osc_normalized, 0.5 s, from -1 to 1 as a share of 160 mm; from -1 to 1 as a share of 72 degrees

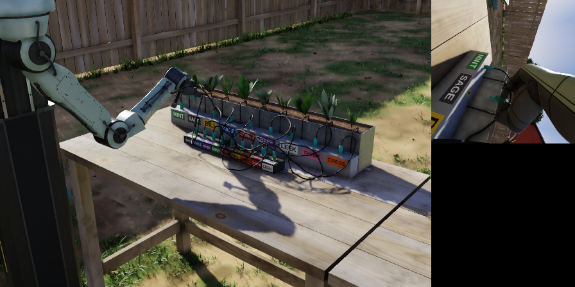R -40 772 165, 11 86 -50, -99 16 6, 0, tips 22 41 128, 25 66 131, 8 54 76, -14 52 67. Base. Camera 1410 -623 760, -64 66 -38, 73 69 -3

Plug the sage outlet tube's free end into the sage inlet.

[0.005, 0.030, -0.024, 0.000, 0.000, 0.000, 1.00, -0.008, -0.073, 0.049, -0.019, 0.064, 0.051, 0.000, 0.006, -0.012, 0.000, 0.008, -0.005, 0.000, 0.000, 0.000]
